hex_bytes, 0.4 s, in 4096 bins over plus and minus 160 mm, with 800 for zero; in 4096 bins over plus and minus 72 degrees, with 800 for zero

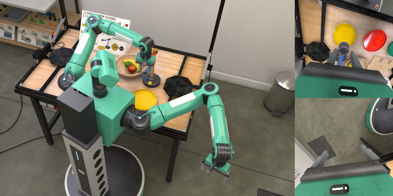R 381 1399 730, 0 100 0, -84 0 55, 110. L 33 1308 1366, 0 100 0, -97 0 25, 43. Base. Camera 1584, 3 75 66, 100 -4 0

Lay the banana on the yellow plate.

8008008008008008000006F58897687CE7DF67E9B6800800800
